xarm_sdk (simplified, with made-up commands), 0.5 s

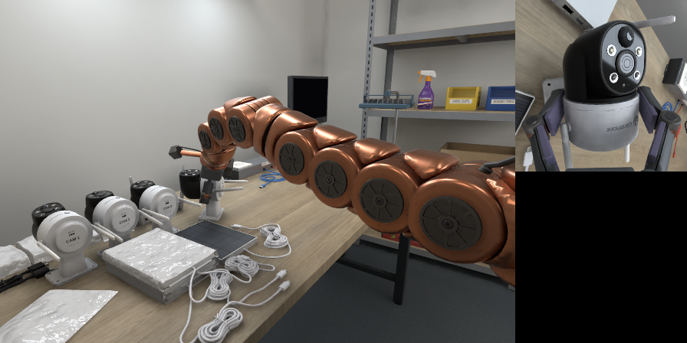R 715 558 838, 66 21 -72, 75 -16 64, 80. Camera -99 516 1091, 96 -11 -26, -12 -99 -2
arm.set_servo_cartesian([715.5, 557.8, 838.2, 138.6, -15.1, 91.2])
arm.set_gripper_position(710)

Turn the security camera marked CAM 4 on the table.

arm.set_servo_cartesian([716.2, 554.6, 836.1, 138.2, -15.1, 87.3])
arm.set_gripper_position(611)
